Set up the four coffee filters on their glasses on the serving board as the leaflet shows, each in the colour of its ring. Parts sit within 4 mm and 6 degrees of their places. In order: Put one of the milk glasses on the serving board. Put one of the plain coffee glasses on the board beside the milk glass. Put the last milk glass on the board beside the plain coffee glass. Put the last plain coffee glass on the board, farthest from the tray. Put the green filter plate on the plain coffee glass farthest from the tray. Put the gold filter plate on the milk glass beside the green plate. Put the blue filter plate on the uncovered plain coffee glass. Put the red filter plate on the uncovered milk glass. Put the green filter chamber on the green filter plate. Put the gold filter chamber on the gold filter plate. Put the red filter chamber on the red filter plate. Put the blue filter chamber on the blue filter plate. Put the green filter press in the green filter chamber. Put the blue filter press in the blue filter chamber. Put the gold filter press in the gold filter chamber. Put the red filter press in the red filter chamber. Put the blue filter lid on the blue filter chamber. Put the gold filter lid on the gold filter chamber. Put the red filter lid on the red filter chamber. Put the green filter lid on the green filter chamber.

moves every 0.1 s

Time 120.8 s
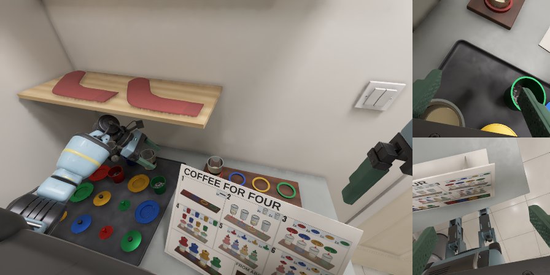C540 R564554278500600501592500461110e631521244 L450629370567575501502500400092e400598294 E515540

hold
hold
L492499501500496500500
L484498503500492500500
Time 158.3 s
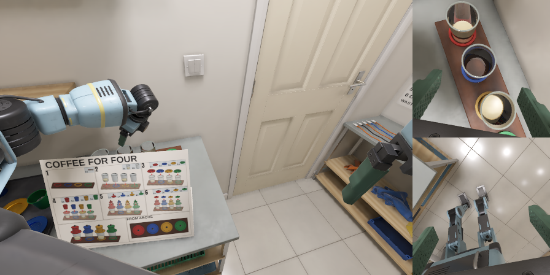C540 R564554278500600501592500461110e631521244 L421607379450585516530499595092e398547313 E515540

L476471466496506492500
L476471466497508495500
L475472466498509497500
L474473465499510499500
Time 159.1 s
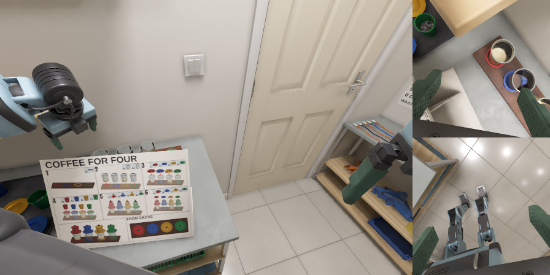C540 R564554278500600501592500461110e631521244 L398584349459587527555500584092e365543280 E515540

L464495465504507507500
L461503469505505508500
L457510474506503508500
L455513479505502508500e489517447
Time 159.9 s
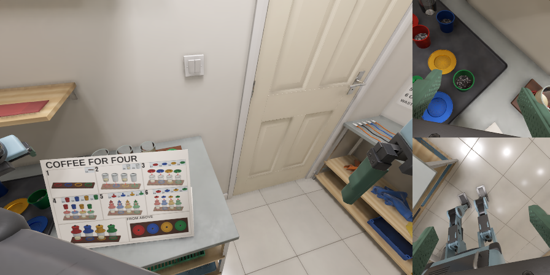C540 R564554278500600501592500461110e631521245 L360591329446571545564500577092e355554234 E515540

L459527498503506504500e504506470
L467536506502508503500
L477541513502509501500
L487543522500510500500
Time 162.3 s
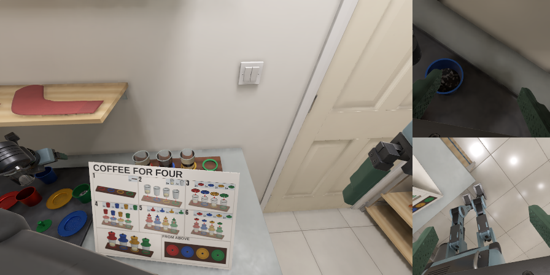C540 R564553277500600501592500461110e632521240 L346626363470574560589500546092e360551262 E515540

B519522535
B513515524
B506506511
hold
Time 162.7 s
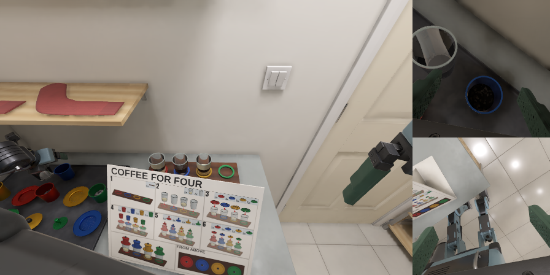C540 R564553277500600500592500460110e631521244 L346627363470575560589500545092e358550261 E515540

hold
hold
hold
hold
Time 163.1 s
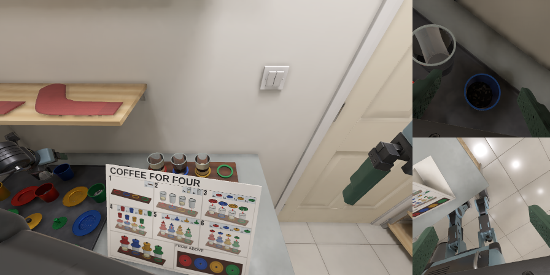C540 R564553277500600501592500461110e631521244 L346626363470574560589500546092e358551261 E515540

hold
hold
hold
L500500500
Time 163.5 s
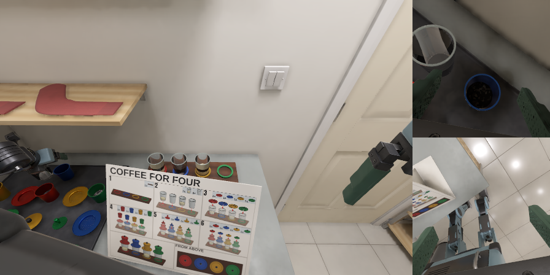C540 R564553277500600501592500461110e630521244 L345626363470574560589500546092e358551261 E515540

L499500500
L494500501500502500500
L487501503499504500500
L477503505499506499500
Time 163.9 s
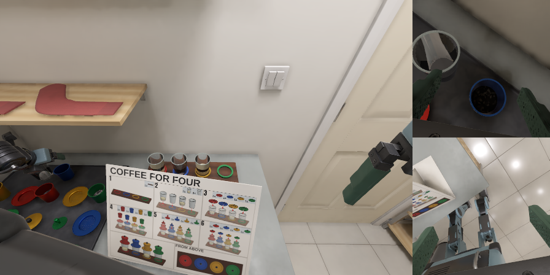C540 R564553277500600501592500461110e630521244 L341627364472575560591500542092e358550262 E515540

L470503507499508499500
L469501506500508500500
L474499505500507500500
L477498504500506500500
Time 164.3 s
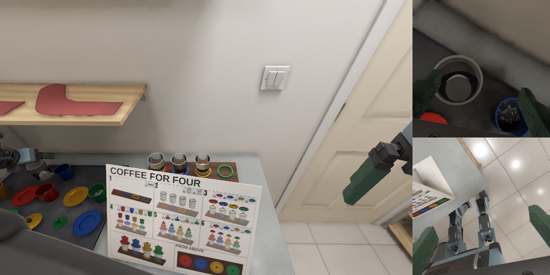C540 R564553277500600501592500461110e631521244 L329627367479575562595500532092e359550265 E515540

L479498504501505500500
L481498503501505500500
L485498502501504500500
L492498501
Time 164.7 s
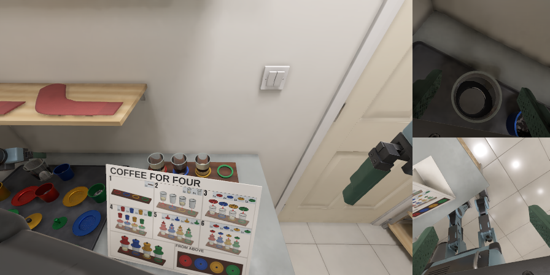C540 R564553277500600501592500461110e631521244 L321626368483574565597499526092e360551269 E515540

hold
hold
hold
L501511502
L502522503
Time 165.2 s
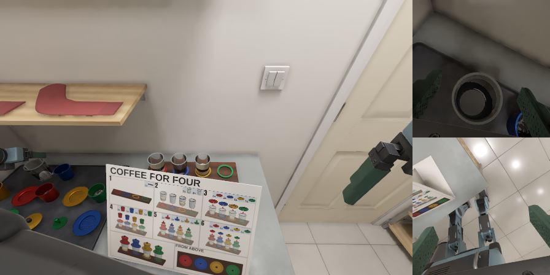C540 R564553277500600501592500461110e631521245 L321628368483574565597499526092e361551271 E515540

L501524502500500501500
L500520501
L500511500
L500504500
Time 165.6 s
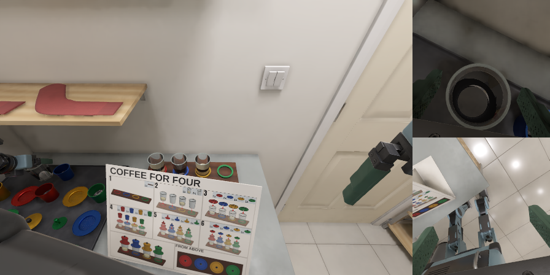C540 R564553277500600501592500461110e631521244 L321636368482574565597500526092e363555275 E515540

hold
L500500500500500500460
L500500500500500500460
L500500500500500500460
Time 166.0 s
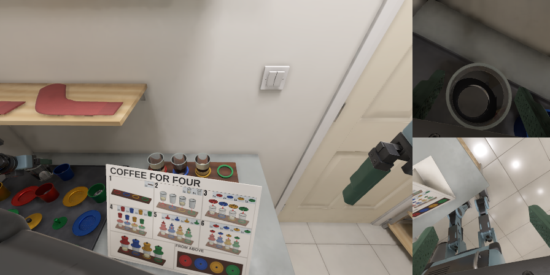C540 R564553277500600501592500461110e631521244 L321636369482574565597500526078e363555276 E515540

L500500500500500500460
L500500500500500500460
L500500500500500500490
L500500500500500500490
L500500500500500500490
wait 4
L500491499
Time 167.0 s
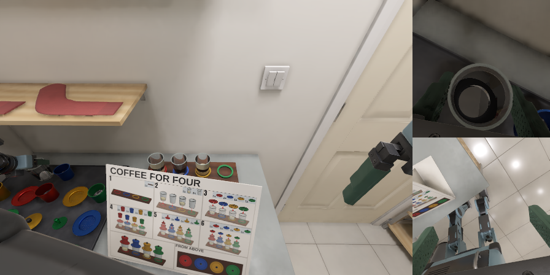C540 R564553277500600501592500461110e631521244 L321636369482574565597500526066e363555276 E515540

L500481498
L504476493
L508476487500501500500
L511475484500502500500
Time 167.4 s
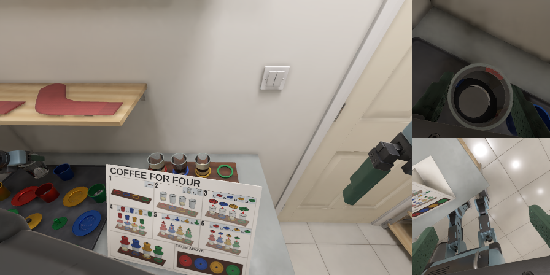C540 R564553277500600501592500461110e631521244 L323627366483574565597500525066e359551266 E515540

L519478476500505500500
L528482468500507500500
L535487464500508500500
L540493465500507500500
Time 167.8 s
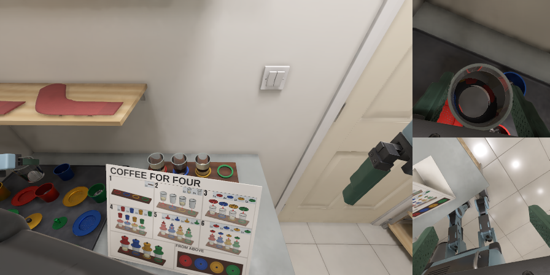C540 R564553277500600501592500461110e631521244 L332619355487574566598500518066e355549246 E515540

L543498469500506500500
L545500472
L547498474
L548493477e502505475
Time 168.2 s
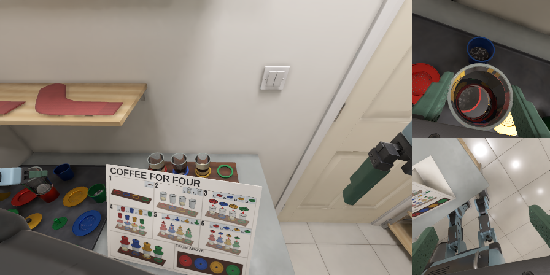C540 R564553277500600501592500461110e631521244 L354618340492574567599501512066e355547231 E515540

L546484483500497500500e503511481
L543476489500493500500
L540470495500492499500
L538463501500493499500
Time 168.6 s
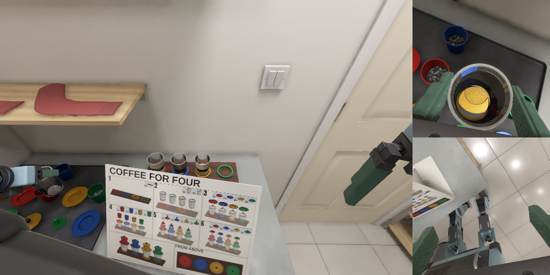C540 R564553277500600501592500461110e630521244 L373607334486574566598500520066e356551226 E515540

L538464504499495500500
L540467508
L544472511500502500500
L548477512500506500500
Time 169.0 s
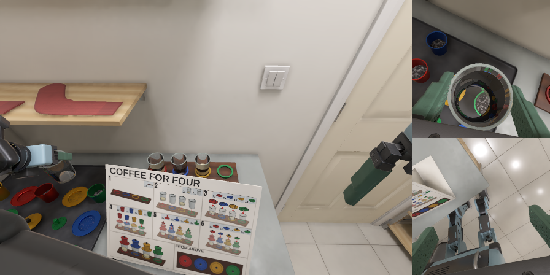C540 R564553277500600501592500461110e630521244 L391592337484574565597500524066e355550238 E515540

L551483511500509500500
L552488510500510499500
L553492510500509499500
L554494509500508500500
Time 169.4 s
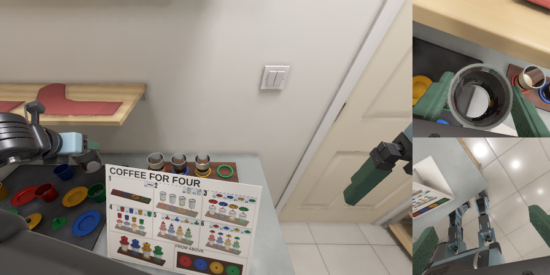C540 R564553277500600501592500461110e631521244 L413587342493574567599500510066e357547257 E515540

L554496507500505500500
L553498505500502500500e522491556
L553499504500499500500
L553498503500497500500
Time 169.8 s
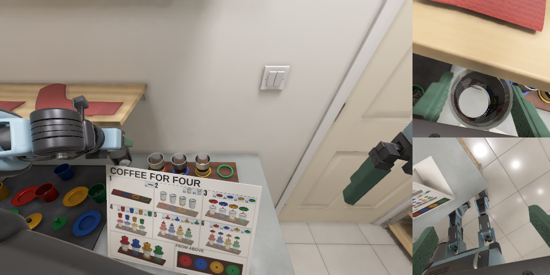C540 R564553277500600501592500461110e631521244 L437586345496574567600500507066e367544282 E515540

L552501501500494500500
L552500502500492500500e553487556
L552502501500491500500e560486551
L552502501500490500500e564492544
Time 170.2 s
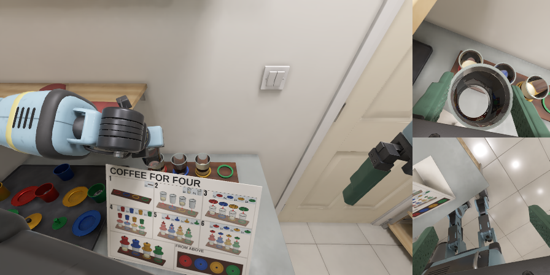C540 R564553277500600501592500461110e631521244 L460586345488574566598500518066e389539307 E515540

L552504502500490499500e566498535
L551505503500490499500e567490527
L550508506500490500500e566484520
L549511510500492500500e564485512
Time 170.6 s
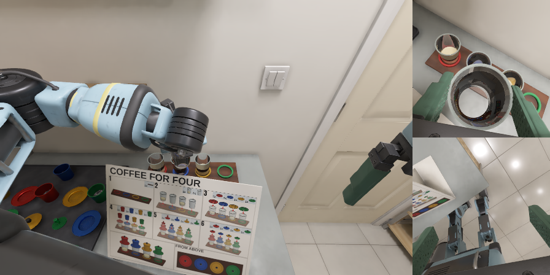C540 R564553277500600500592500461110e631521244 L482589347477574563594501534066e419535320 E515540

L547513515501494499500e557492506
L545518517500496499500
L543524517500498500500
L542525518
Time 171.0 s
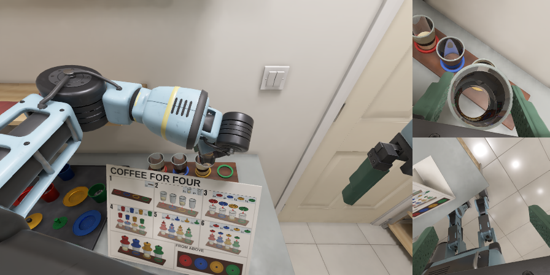C540 R564553277500600501592500461110e631521244 L503597354472574561591500541066e443537322 E515540

L541529518500501500500
L539531518500503500500
L537534518500506500500
L536535518500508499500
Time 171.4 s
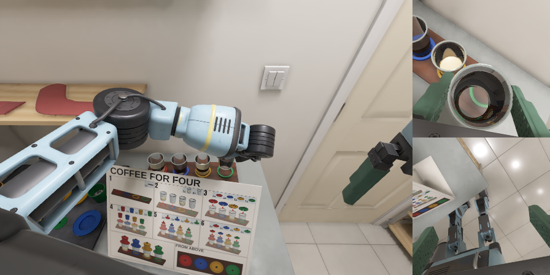C540 R564553277500600501592500461110e630521244 L521611362474574562592501538066e461547320 E515540

L534537517500508499500
L531537515500508500500
L524531510500507500500
L516521506500506500500
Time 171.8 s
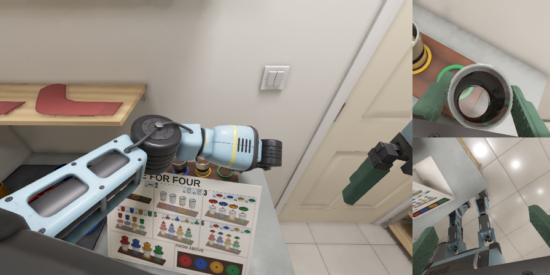C540 R564553277500600501592500461110e630521244 L534626368481574564596500529066e474559314 E515540

L508511504500504500500
hold
L499501501
hold
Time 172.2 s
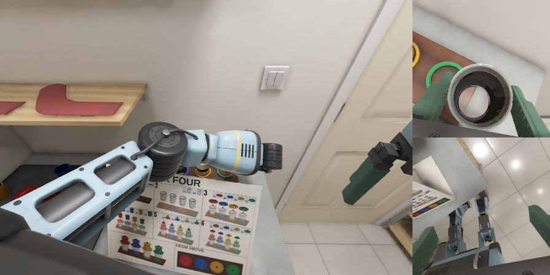C540 R564553277500600501592500461110e631521244 L537629369483574565597500525066e476561313 E515540

hold
hold
L491500502
L481500505
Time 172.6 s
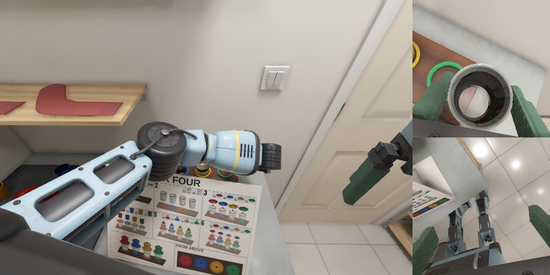C540 R564553277500600501592500461110e630521244 L535629369483574565597500525066e474561313 E515540

L474501508
L472502508
L476503506
L484504504
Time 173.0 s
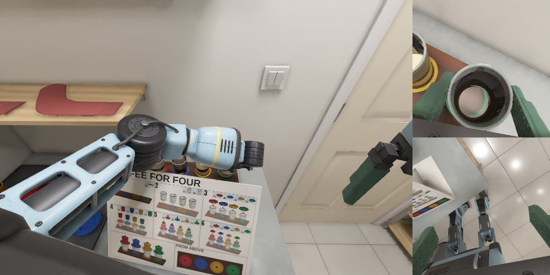C540 R564553277500600501592500461110e631521244 L524630373483574565597500525066e464559318 E515540

L492506502
L498508500
L500509500
L500508500
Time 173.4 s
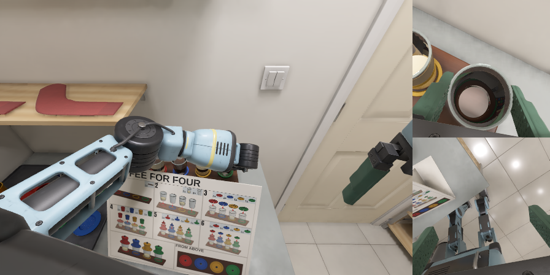C540 R564553277500600501592500461110e631521244 L522633373483575564597500525066e463561318 E515540

hold
hold
hold
L500500500
L500501500
